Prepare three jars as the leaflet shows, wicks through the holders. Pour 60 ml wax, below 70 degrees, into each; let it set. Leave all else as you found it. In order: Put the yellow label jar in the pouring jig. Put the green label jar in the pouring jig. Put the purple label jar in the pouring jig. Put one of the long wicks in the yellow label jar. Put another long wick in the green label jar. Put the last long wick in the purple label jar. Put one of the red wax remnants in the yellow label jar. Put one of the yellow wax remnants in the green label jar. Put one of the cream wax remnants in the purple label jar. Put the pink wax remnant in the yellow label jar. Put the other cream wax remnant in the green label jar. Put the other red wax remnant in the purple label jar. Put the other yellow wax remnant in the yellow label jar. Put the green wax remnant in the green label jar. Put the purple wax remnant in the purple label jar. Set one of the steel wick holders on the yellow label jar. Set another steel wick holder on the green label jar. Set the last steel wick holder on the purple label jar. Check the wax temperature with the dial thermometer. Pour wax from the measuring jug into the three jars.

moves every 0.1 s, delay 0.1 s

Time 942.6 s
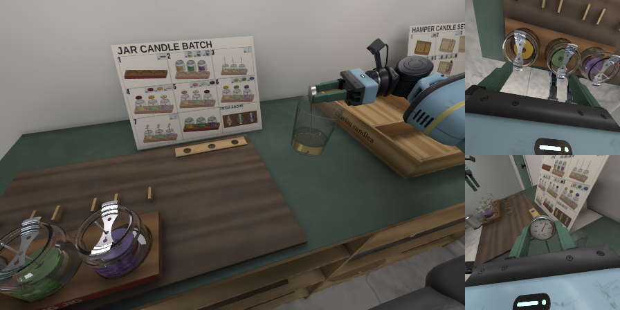C543 R554557372403525509509500600047e620559293 L409555275500600500596500527108e364529218 E484542

hold
hold
hold
hold
hold
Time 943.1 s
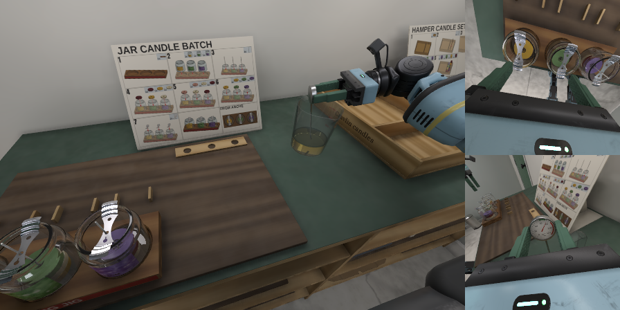C543 R554557372403525509509500600047e620559293 L409555275500600500596500527108e364529218 E484542

hold
hold
hold
hold
hold
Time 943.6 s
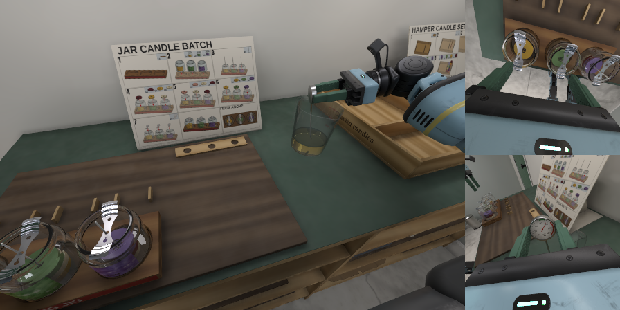C543 R554557372403525509509500600047e620559293 L409555275500600500596500527108e364529218 E484542

hold
hold
hold
hold
hold
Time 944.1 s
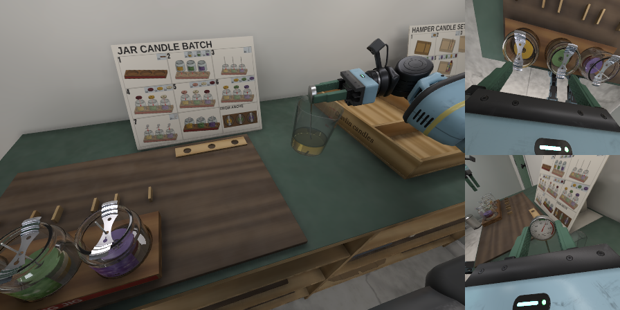C543 R554557372403525509509500600047e620559293 L409555275500600500596500527108e364529218 E484542

hold
hold
hold
hold
hold
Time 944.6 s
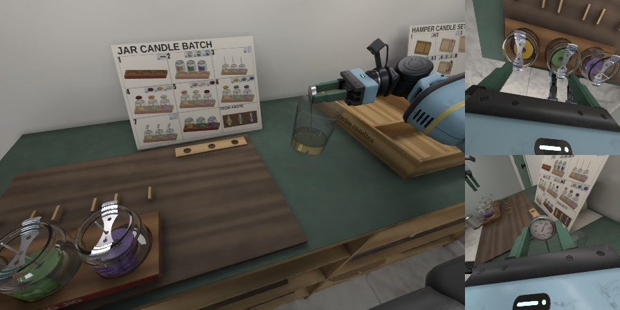C543 R554557372403525509509500600047e620559293 L409555275500600500596500527108e364529218 E484542

hold
hold
hold
hold
hold
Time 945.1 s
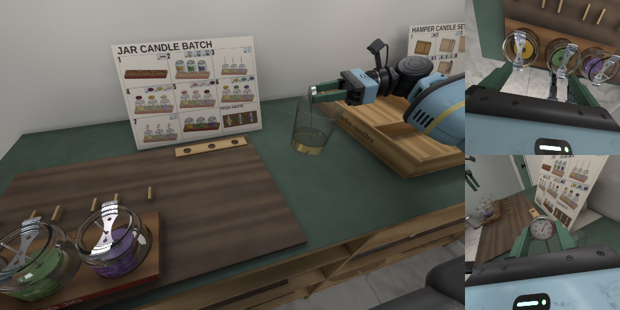C543 R554557372403525509509500600047e620559293 L409555275500600500596500527108e364529218 E484542

hold
hold
hold
hold
hold
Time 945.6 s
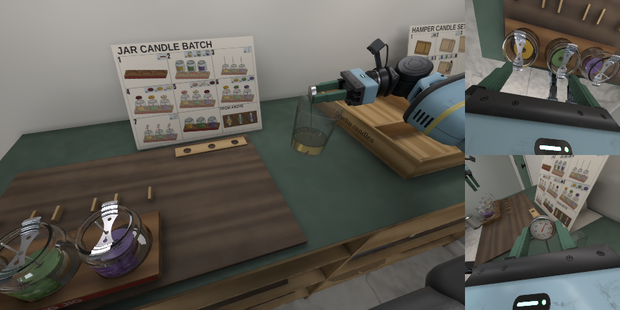C543 R554557372403525509509500600047e620559293 L409555275500600500596500527108e364529218 E484542

hold
hold
hold
hold
hold
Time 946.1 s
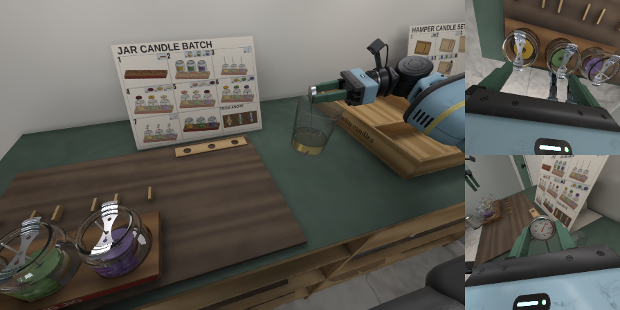C543 R554557372403525509509500600047e620559293 L409555275500600500596500527108e364529218 E484542

hold
hold
hold
hold
hold
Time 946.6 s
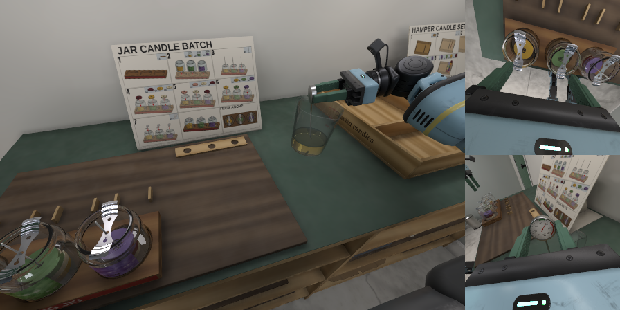C543 R554557372403525509509500600047e620559293 L409555275500600500596500527108e364529218 E484542

hold
hold
hold
hold
hold
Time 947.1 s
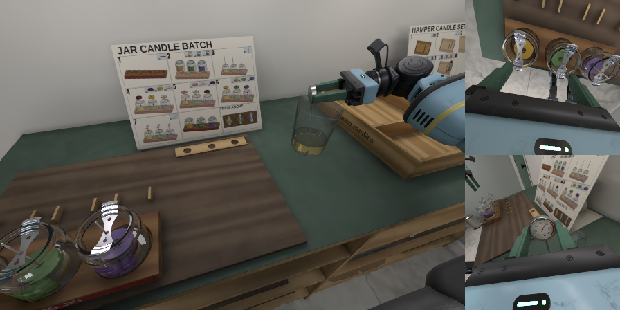C543 R554557372403525509509500600047e620559293 L409555275500600500596500527108e364529218 E484542

hold
hold
hold
hold
hold
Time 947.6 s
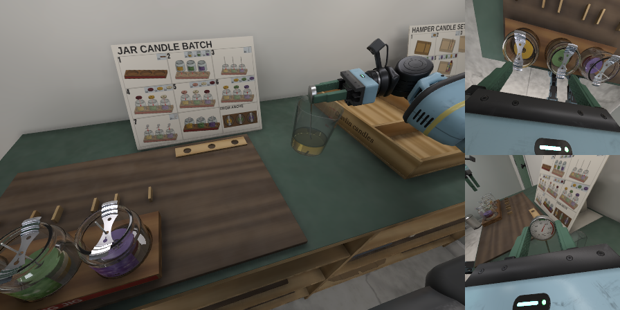C543 R554557372403525509509500600047e620559293 L409555275500600500596500527108e364529218 E484542

hold
hold
hold
hold
hold
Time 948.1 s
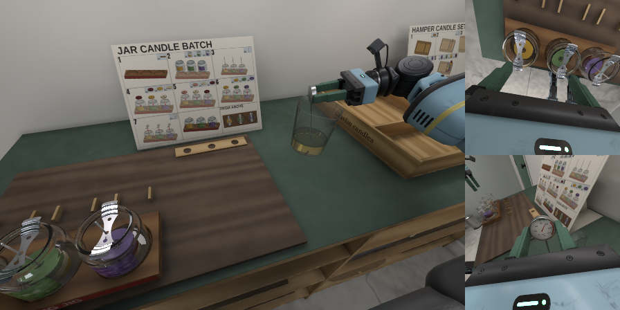C543 R554557372403525509509500600047e620559293 L409555275500600500596500527108e364529218 E484542

hold
hold
hold
hold
hold
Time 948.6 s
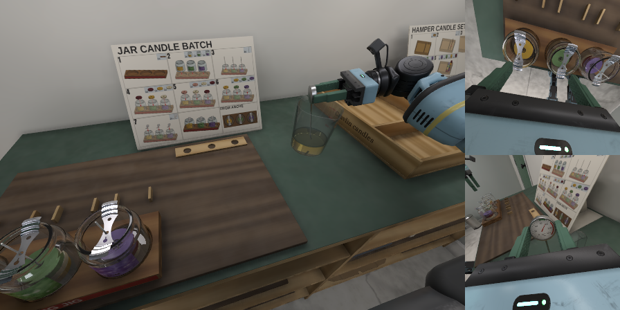C543 R554557372403525509509500600047e620559293 L409555275500600500596500527108e364529218 E484542

hold
hold
hold
hold
hold
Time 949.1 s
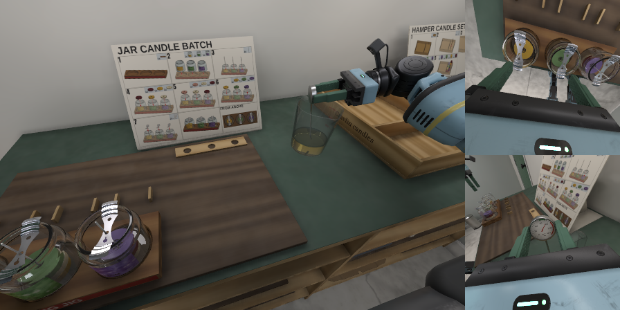C543 R554557372403525509509500600047e620559293 L409555275500600500596500527108e364529218 E484542

hold
hold
hold
hold
hold
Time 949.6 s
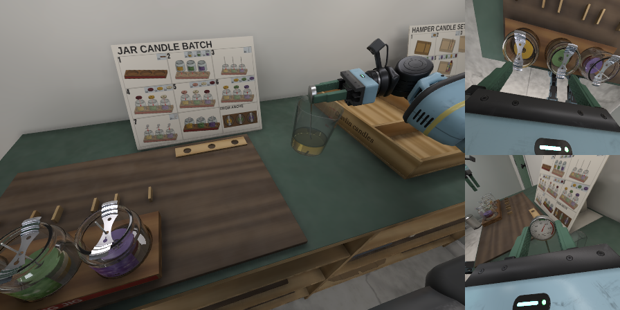C543 R554557372403525509509500600047e620559293 L409555275500600500596500527108e364529218 E484542

hold
hold
hold
hold
hold
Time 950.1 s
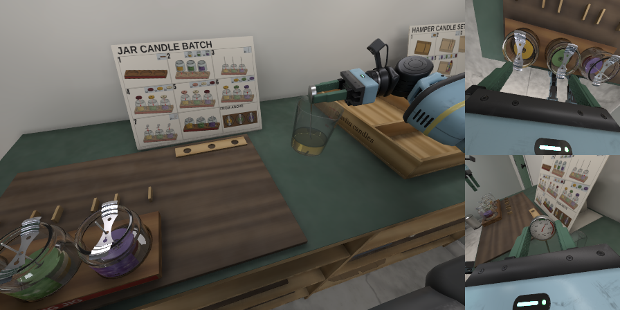C543 R554557372403525509509500600047e620559293 L409555275500600500596500527108e364529218 E484542

hold
hold
hold
hold
hold
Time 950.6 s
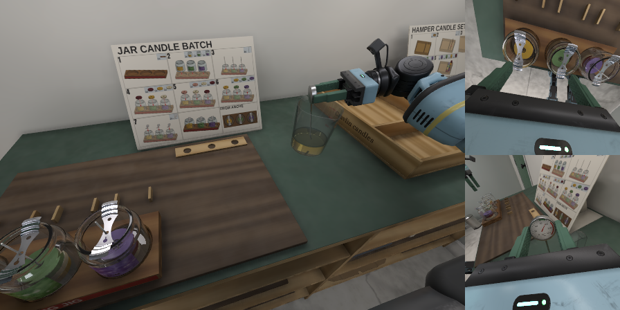C543 R554557372403525509509500600047e620559293 L409555275500600500596500527108e364529218 E484542

hold
hold
hold
hold
hold
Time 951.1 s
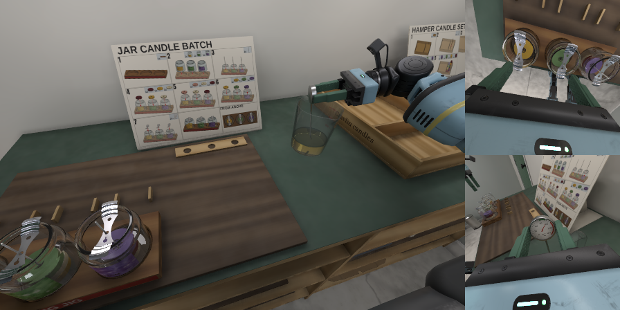C543 R554557372403525509509500600047e620559293 L409555275500600500596500527108e364529218 E484542

hold
hold
hold
hold
hold
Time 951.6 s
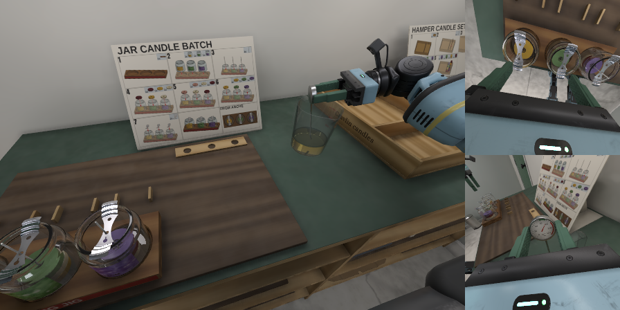C543 R554557372403525509509500600047e620559293 L409555275500600500596500527108e364529218 E484542

hold
hold
hold
hold
hold
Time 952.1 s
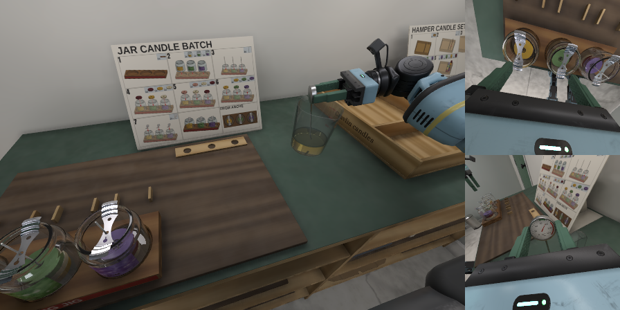C543 R554557372403525509509500600047e620559293 L409555275500600500596500527108e364529218 E484542

hold
hold
hold
hold
hold
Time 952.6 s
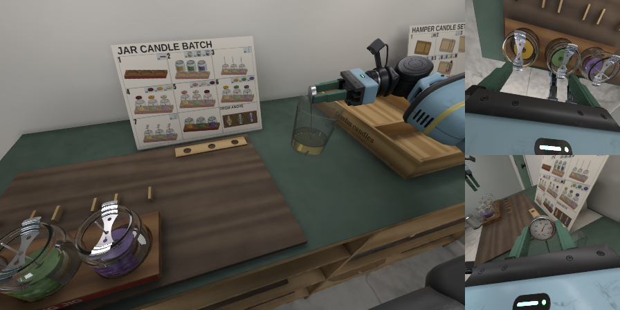C543 R554557372403525509509500600047e620559293 L409555275500600500596500527108e364529218 E484542

hold
hold
hold
hold
hold
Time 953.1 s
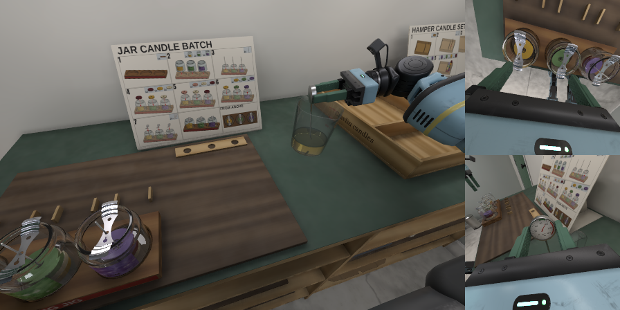C543 R554557372403525509509500600047e620559293 L409555275500600500596500527108e364529218 E484542

hold
hold
hold
hold
hold
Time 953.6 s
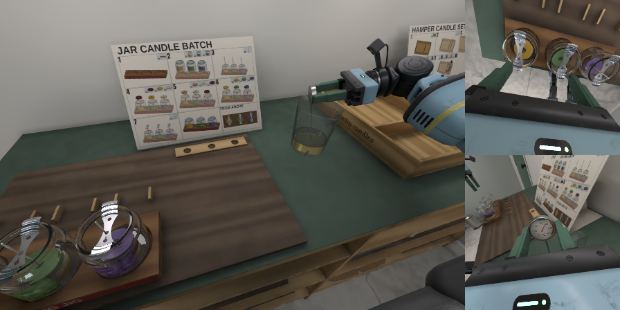C543 R554557372403525509509500600047e620559293 L409555275500600500596500527108e364529218 E484542

hold
hold
hold
hold
hold
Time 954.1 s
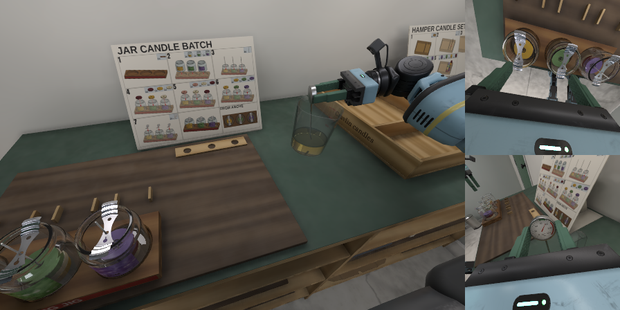C543 R554557372403525509509500600047e620559293 L409555275500600500596500527108e364529218 E484542

hold
hold
hold
hold
hold
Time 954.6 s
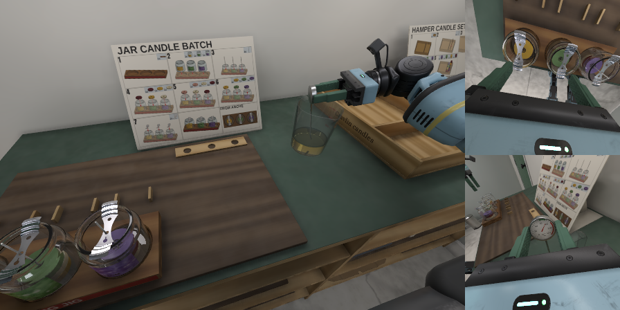C543 R554557372403525509509500600047e620559293 L409555275500600500596500527108e364529218 E484542

hold
hold
hold
hold
hold
